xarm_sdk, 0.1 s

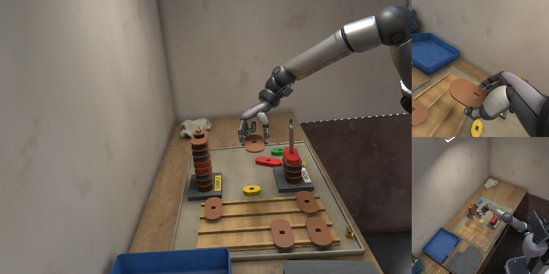R 471 -450 224, 30 28 -91, 71 -71 1, 32, tips 13 8 104, 12 69 105, 5 38 54, -8 36 48. Base. Camera 1143 164 622, -59 -72 -38, -74 66 -11
arm.set_servo_cartesian([470.8, -450.4, 224.1, 179.4, -24.1, 45.2])
arm.set_gripper_position(340)
arm.move_thumb(12.5, 8.4, 104.4)
arm.move_index(12.5, 68.8, 105.2)
arm.move_middle(5.3, 37.6, 54.3)
arm.move_ring(-8.5, 35.7, 48.2)
base.move(0.0, 0.0, 0.0)

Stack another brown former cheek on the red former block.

arm.set_servo_cartesian([401.8, -453.7, 257.2, 179.8, -24.1, 45.1])
arm.set_gripper_position(179)
arm.move_thumb(13.5, 15.9, 104.5)
arm.move_index(13.5, 61.2, 105.4)
arm.move_middle(5.3, 37.7, 54.3)
arm.move_ring(-8.4, 35.7, 48.1)
